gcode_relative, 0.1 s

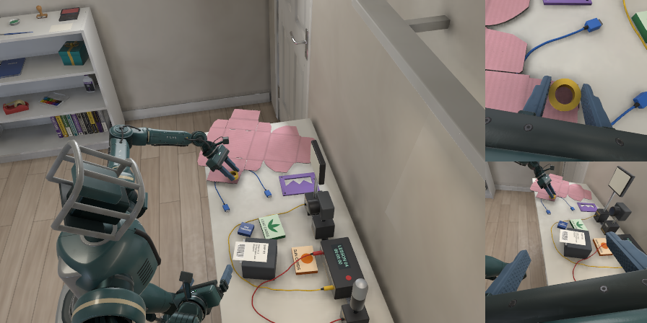R 314 -137 301, 31 87 -39, 91 -14 40, 110. L 440 503 41, 59 -35 -73, -45 -89 7, 43. Base. Camera 377 -829 1342, 6 73 -68, 99 -14 -7

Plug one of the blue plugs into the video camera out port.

T2 G91 G1 X-0.1 Y-0.9 Z-3.4 A-0.1 B0.4 C-1.0 S39.8
